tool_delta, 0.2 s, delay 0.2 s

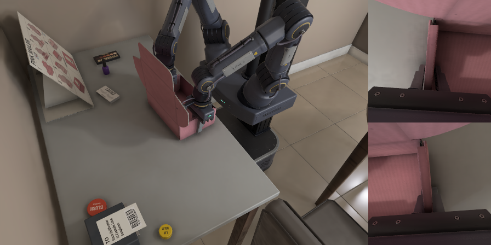R -78 779 885, -6 100 -5, -56 0 83, 9. L 55 777 688, -6 100 -3, -56 -1 83, 20. Base. Camera 800, 1 74 67, 100 -1 0

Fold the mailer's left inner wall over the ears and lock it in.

R500501501500499500491 L500500500501500500480 B500500500
